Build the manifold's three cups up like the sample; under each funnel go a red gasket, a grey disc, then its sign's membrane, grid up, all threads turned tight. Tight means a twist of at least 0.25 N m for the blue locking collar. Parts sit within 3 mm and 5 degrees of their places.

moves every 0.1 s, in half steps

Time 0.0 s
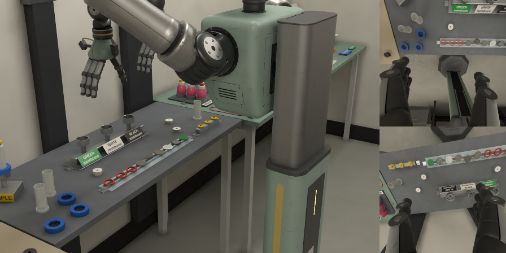C522 R466619710500600500439500421126t500425645i523574647m500574647r477574647e539527715 L434609614500600500561500579126t500576645i523426647m500426647r477426647e437522541

R503498500 L503498500
R503494500 L503494500
R503480500e496484499 L503480500e499482504
R503464497e496466499 L501464499e499466504
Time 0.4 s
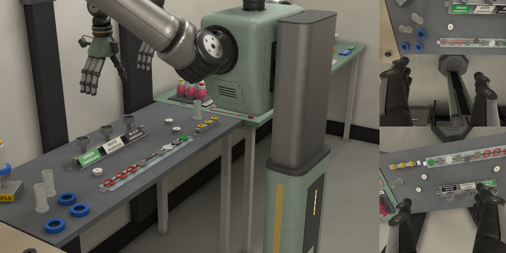C522 R466615710500600500439500421126t500425645i523574647m500574647r477574647e539525715 L434605614500600500561500579126t500576645i523426647m500426647r477426647e437520541

R503452497e496458499 L503452497e500456503
R504450499e497458497 L504448499e500456503
R503454500e496460499 L503454500e499458504
R501456501e496460499 L503456500e499458504
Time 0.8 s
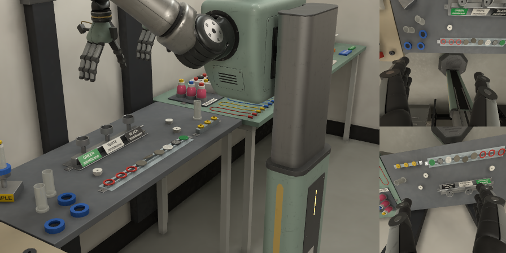C522 R466605710500600500439500421126t500425645i523574647m500574647r477574647e539515715 L434595614500600500561500579126t500576645i523426647m500426647r477426647e437510541

R501460499e494462500 L501460499e499460504
R501468499e493466501 L501468499e494464506
Re493482501 L503486500e494480506
hold
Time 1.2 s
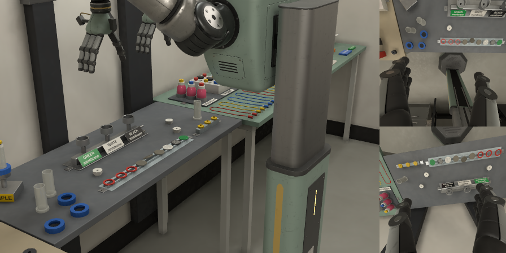C522 R466600710500600500439500421126t500425645i523574647m500574647r477574647e539508715 L434590614500600500561500579126t500576645i523426647m500426647r477426647e437503541

hold
hold
hold
R504496499
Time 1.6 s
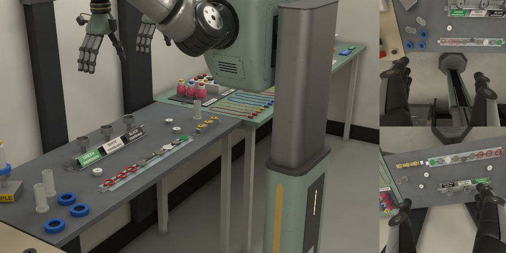C522 R466600710500600500439500421126t500425645i523574647m500574647r477574647e539508715 L434590614500600500561500579126t500576645i523426647m500426647r477426647e437503541

B505499501
B514497503
B524495505
B533493507
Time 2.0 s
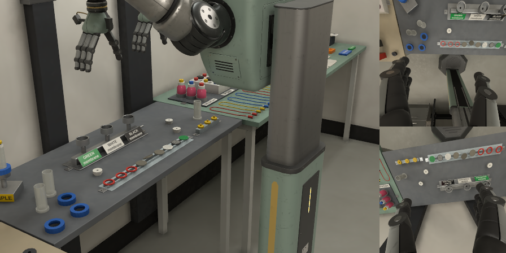C522 R460600714500600500440500420126t500425645i523574647m500574647r477574647e534508719 L430590618500600500560500580126t500576645i523426647m500426647r477426647e433503545

B541492509
L500498503 B546491510
B547491510
B546491510
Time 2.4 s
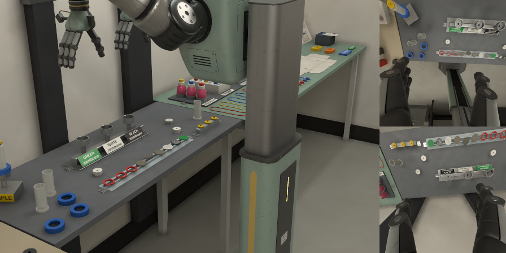C522 R442600728501600500443500418126t500425645i523574647m500574647r477574647e517508733 L414590630500600500558500582126t500576645i523426647m500426647r477426647e422503556

B543492509
B538493508
B532494507
B522496505
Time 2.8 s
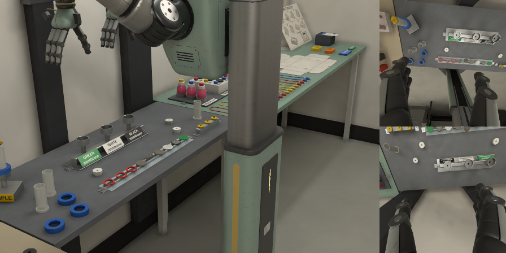C522 R428600737501600500445500417126t500425645i523574647m500574647r477574647e502508745 L402590639500600500556500583126t500576645i523426647m500426647r477426647e411503565

B511498502
hold
hold
hold
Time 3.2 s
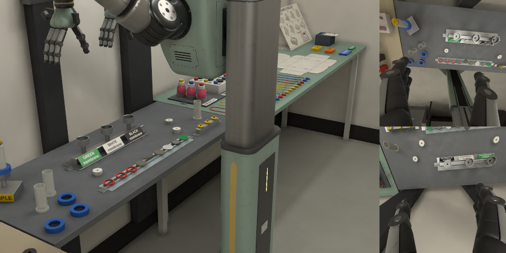C522 R428599737500600500445500417126t500425645i523574647m500574647r477574647e500508747 L402589639500600500556500583126t500576645i523426647m500426647r477426647e409503566

hold
hold
hold
hold
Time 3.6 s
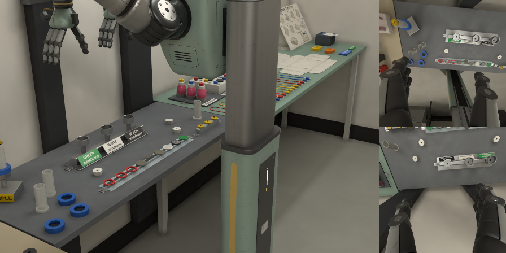C522 R427600738501600500445500417126t500425645i523574647m500574647r477574647e499508747 L401590640500600500556500583126t500576645i523426647m500426647r477426647e409503567

hold
hold
hold
R516510502500484500500 L506510497500484500500
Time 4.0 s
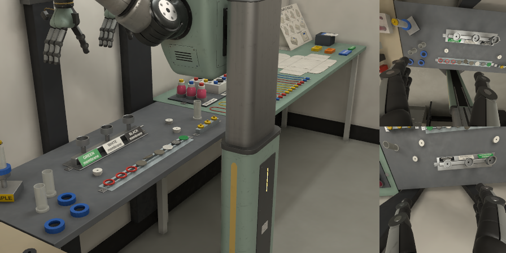C522 R427600737500600500446500416126t500425645i523574647m500574647r477574647e499508747 L402590639500600500554500584126t500576645i523426647m500426647r477426647e409503566

R530522505500468500500 L511524492500468500500
R547532508500462500500 L519538488500462500500
R562538507499462501500 L524546482500462500500
R578548508499464501500 L529558478500462500500
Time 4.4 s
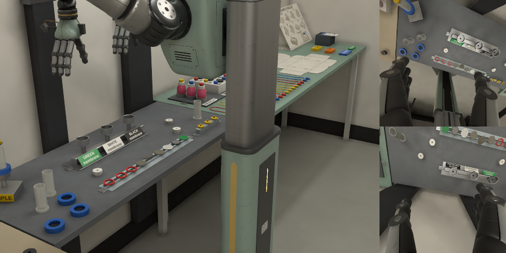C522 R439608739500600500472500404126t500425645i523574647m500574647r477574647e506510753 L405599636500600500528500596126t500576645i523426647m500426647r477426647e406508565

R583556511501464501500e554538548 L532566478500464500500e482530495
R585560513500464500500e554546548 L529570478500464500500e482530501
R586562511500464500500e559556546 L523574481500464500500e479534507
R586562511500464500500e560554539 L514576486500462500500e472544511
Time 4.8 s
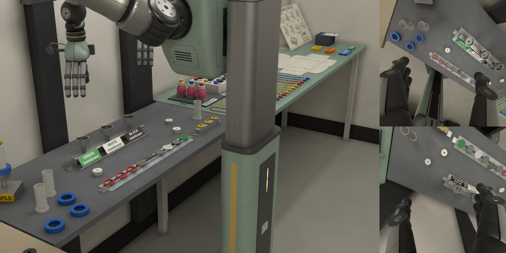C522 R457622741500600500500500400126t500425645i523574647m500574647r477574647e520519763 L411616632500600500500500600126t500576645i523426647m500426647r477426647e402515564

R586560511500462500500e559548532 L507578490500462500500e467560512
R585560510500462500500e563558531 L512578486500464500500e470562509
R585562510501464499500e565562527 L519576482501464501500
R583560511501464499500e569562520 L526572478500462503500e476560504
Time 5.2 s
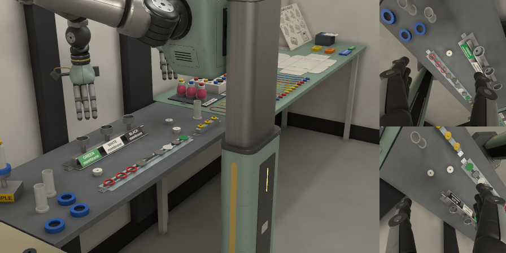C522 R476636744500600500528500404126t500425645i523574647m500574647r477574647e535532770 L413633629500600500472500596126t500576645i523426647m500426647r477426647e396527566

R585560510500464500500e575564514 L529570475499462501500e477564502
R585562510500464500500e580568509 L532568472500464500500e484562501
R583564511500462500500e582568501 L536566471500464500500e487568496
R582564510500462500500e581568492 L540564470500462500500
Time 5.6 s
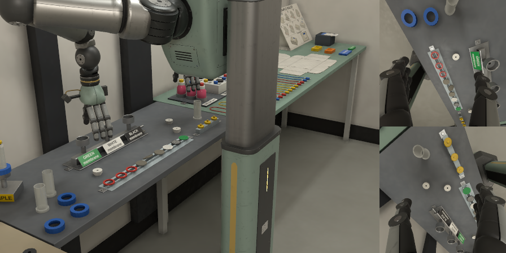C522 R494650747500600499554499416126t500425645i523574647m500574647r477574647e554547772 L421648623500600500446500584126t500576645i523426647m500426647r477426647e392542565

R578560508503462500500e579560487 L539558468500462500500
R565552507503464500500e564544483 L536548471501464501500e497554491
R549544505500464500500e547528485 L532538478501464501500e497554489
R531534503500462500500e527520488 L520526483500464500500
